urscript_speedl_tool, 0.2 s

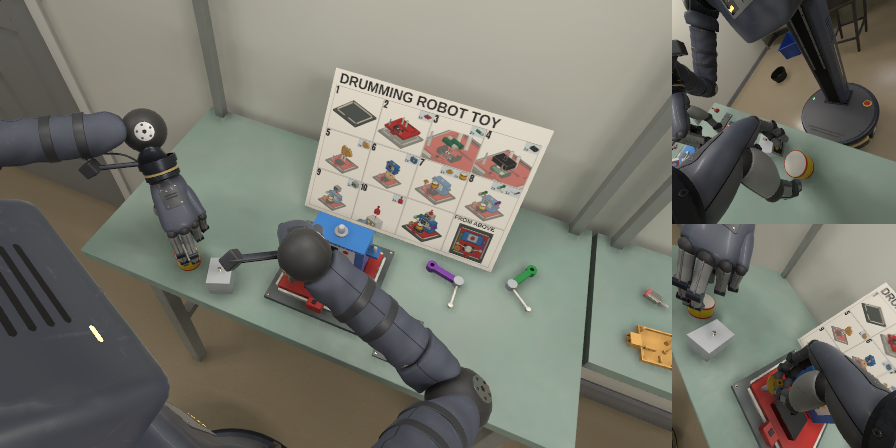R -45 708 432, 0 100 1, -14 -1 99, 3, tips 15 36 124, 24 57 125, 6 50 124, -10 43 56, -22 42 51. L -257 726 482, 0 100 1, -50 -1 86, 59, tips 15 -10 124, 24 -84 126, 7 -84 125, -10 -40 66, -21 -39 60. Base. Camera 1591, 4 80 60, 100 -5 0

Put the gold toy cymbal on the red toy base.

speedl(in_tool([0.005, 0.000, 0.019, 0.00, 0.00, 0.00]), a=5) # right
rq_move(255) # right
set_thumb([0.000, 0.000, 0.000]) # right
set_index([0.000, 0.000, 0.000]) # right
set_middle([0.000, 0.000, 0.000]) # right
set_ring([0.000, 0.000, 0.000]) # right
set_little([0.000, 0.000, 0.000]) # right
speedl(in_tool([0.000, 0.000, 0.000, 0.00, 0.00, 0.00]), a=5) # left
rq_move(98) # left
set_thumb([0.000, 0.000, 0.000]) # left
set_index([0.000, 0.000, 0.000]) # left
set_middle([0.000, 0.000, 0.000]) # left
set_ring([0.000, 0.000, 0.000]) # left
set_little([0.000, 0.000, 0.000]) # left
set_base([0.000, 0.000, 0.00])
